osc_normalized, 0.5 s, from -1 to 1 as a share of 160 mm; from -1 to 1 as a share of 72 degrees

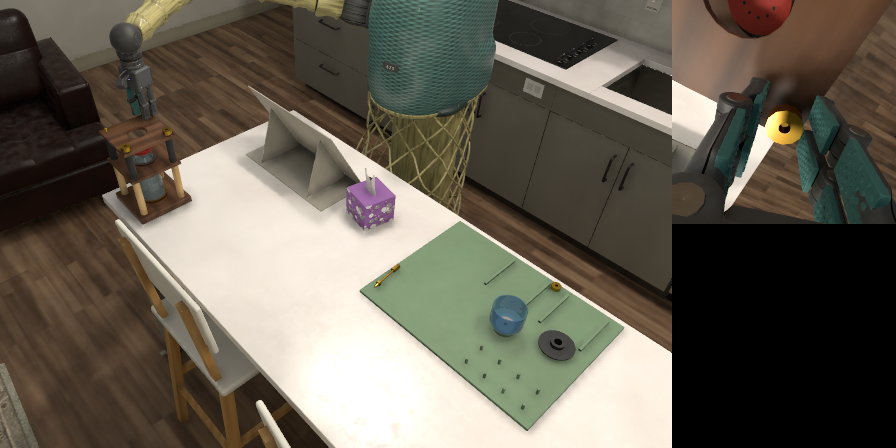R 847 -492 289, -1 1 -100, 2 -100 -1, 35. Base. Camera 1775 902 1250, -60 -43 -67, -59 81 1

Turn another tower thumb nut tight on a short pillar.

[0.001, 0.002, 0.000, -0.001, -0.001, 0.007, 1.00, 0.000, 0.000, 0.000]
